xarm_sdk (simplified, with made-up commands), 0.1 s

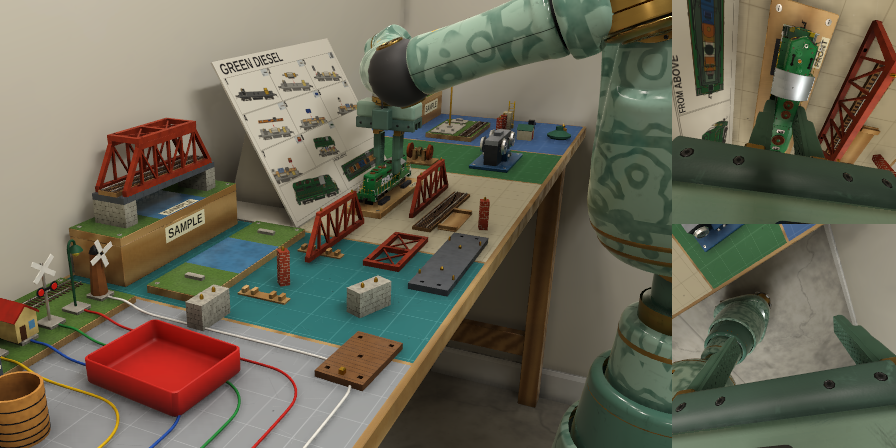R 296 -416 292, 0 0 -100, 0 -100 0, 110. L 526 58 61, 0 0 -100, -97 -25 0, 21. Base. Camera -235 1107 421, 61 -72 -34, -76 -65 0
right.set_servo_cartesian([296.3, -415.6, 292.1, 179.9, 0.0, 0.1])
right.set_gripper_position(850)
left.set_servo_cartesian([525.6, 58.1, 61.0, 179.8, -0.2, -75.4])
left.set_gripper_position(166)
base.move(0.0, 0.0, 0.0)

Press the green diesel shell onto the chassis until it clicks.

right.set_servo_cartesian([296.2, -415.5, 292.2, 179.9, 0.0, 0.1])
left.set_servo_cartesian([526.0, 58.0, 64.6, 179.7, -0.2, -75.4])
left.set_gripper_position(120)
